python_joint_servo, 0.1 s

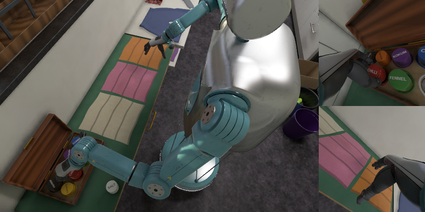R joints 42 76 -70 126 25 -54 70, 400 -321 903, 0 0 -100, 100 0 0, 96, tips 15 -12 123, 21 106 124, 4 106 125. L joints 26 28 -12 82 2 -76 53, 535 421 851, 0 0 -100, -71 -71 0, 41, tips 15 -18 124, 22 -74 125, 4 -73 125. Torso joints 370. Base. Camera 162 506 1696, 12 -52 -85, -96 -29 4
right.servo_j([0.726, 1.327, -1.217, 2.199, 0.431, -0.934, 1.215])
right.gripper.move(0.096)
right.move_thumb(0.015, -0.012, 0.123)
right.move_index(0.021, 0.106, 0.124)
right.move_middle(0.004, 0.106, 0.125)
left.servo_j([0.448, 0.491, -0.208, 1.440, 0.026, -1.318, 0.933])
left.gripper.move(0.041)
left.move_thumb(0.015, -0.018, 0.124)
left.move_index(0.022, -0.074, 0.125)
left.move_middle(0.004, -0.073, 0.125)
torso.move(0.370)
base.move(0.000, 0.000, 0.000)

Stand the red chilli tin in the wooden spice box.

left.servo_j([0.449, 0.491, -0.208, 1.434, 0.026, -1.313, 0.933])
left.gripper.move(0.026)
left.move_thumb(0.016, -0.034, 0.122)
left.move_index(0.021, -0.063, 0.123)
left.move_middle(0.004, -0.067, 0.123)
